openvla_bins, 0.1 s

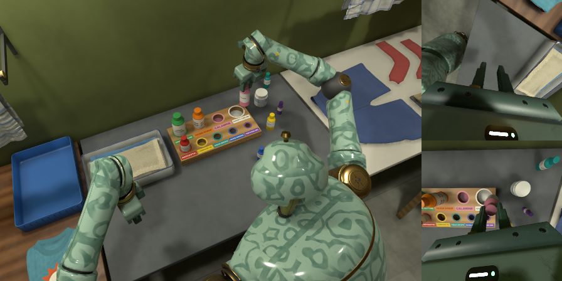R 129 -198 1151, -7 45 89, 81 -50 32, 23. L -204 197 835, 4 60 80, -59 -63 50, 25. Base. Camera 967, -4 -60 -80

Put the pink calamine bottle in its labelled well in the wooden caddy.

120 131 127 128 125 125 42 128 128 128 128 128 128 59 128 128 128
